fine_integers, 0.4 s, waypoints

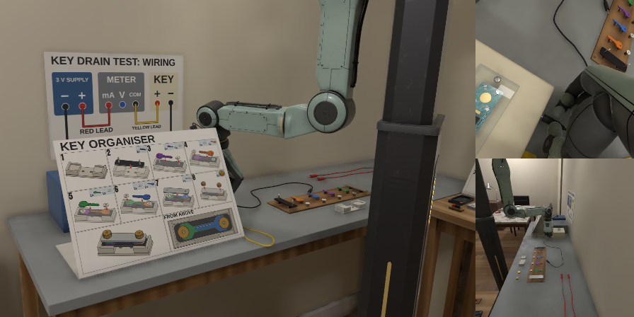R 414 -33 833, 23 34 -91, -51 -76 -41, 0, tips 22 43 129, 25 66 132, 8 54 76, -14 52 68. Base. Camera -211 1064 1265, 43 -87 -23, -89 -45 3
41403,-3343,83300,-26196,7916,-1687,0,2182,4313,12903,2455,6585,13177,846,5421,7623,-1419,5203,6792,0,0,0

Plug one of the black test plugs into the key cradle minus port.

41475,-3342,83256,-26113,7955,-1633,19,2637,6565,11633,3055,4332,11435,845,5425,7616,-1422,5207,6784,10,0,-2
